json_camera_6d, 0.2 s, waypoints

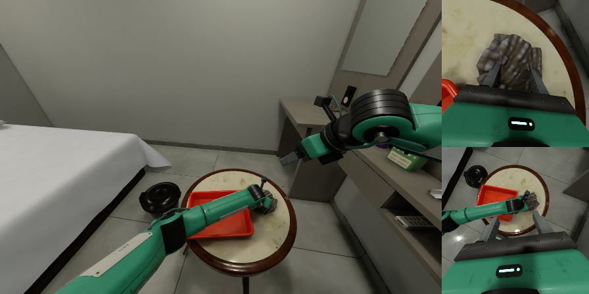R 220 32 437, -24 40 88, 91 -23 35, 74. L 237 301 817, 41 43 80, 74 35 -57, 64. Base. Head 0 32. Camera 1183, 0 -85 -52
{"right": {"position": [0.220, 0.032, 0.437], "rotation": [-0.348, -0.885, 0.309, 0.907, -0.235, 0.349], "gripper": 0.074}, "left": {"position": [0.237, 0.301, 0.817], "rotation": [0.527, -0.831, 0.178, 0.745, 0.351, -0.568], "gripper": 0.064}, "base": [0.000, 0.000, 0.000], "head": [-0.001, 0.551]}

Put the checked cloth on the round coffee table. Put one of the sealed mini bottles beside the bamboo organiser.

{"right": {"position": [0.220, 0.032, 0.438], "rotation": [-0.348, -0.885, 0.310, 0.907, -0.235, 0.349], "gripper": 0.074}, "left": {"position": [0.228, 0.307, 0.822], "rotation": [0.525, -0.826, 0.203, 0.752, 0.339, -0.566], "gripper": 0.065}, "base": [0.000, 0.000, 0.001], "head": [0.000, 0.551]}
